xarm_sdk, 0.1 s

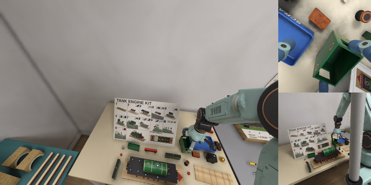R 402 -44 83, 1 -1 -100, -12 99 -1, 91, tips 0 -59 147, 45 24 147, -45 24 147. Base. Camera 59 223 716, 77 12 -63, 16 -99 0
arm.set_servo_cartesian([402.0, -44.2, 83.3, -179.7, 0.3, -173.0])
arm.set_gripper_position(547)
arm.move_thumb(0.0, -59.5, 146.8)
arm.move_index(45.0, 24.0, 146.8)
arm.move_middle(-44.8, 23.6, 146.7)
base.move(0.0, 0.0, 0.0)

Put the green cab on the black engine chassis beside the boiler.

arm.set_servo_cartesian([384.1, -35.2, 112.5, -179.9, 0.0, -181.1])
arm.set_gripper_position(459)
arm.move_thumb(0.0, -58.7, 147.1)
arm.move_index(36.8, 23.0, 146.6)
arm.move_middle(-36.9, 22.6, 146.5)
